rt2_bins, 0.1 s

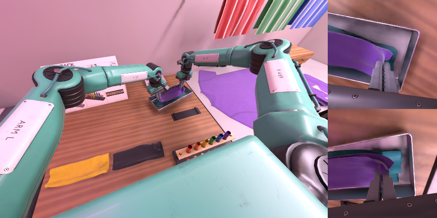R 690 -372 896, -3 14 -99, 25 -96 -14, 4. L 639 -179 896, 4 -12 -99, -26 96 -12, 3. Base. Camera 129 -29 1417, 60 -22 -77, -35 -94 0

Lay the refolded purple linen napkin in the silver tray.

0 128 127 123 128 128 128 240 128 129 124 128 128 128 243 128 128 128
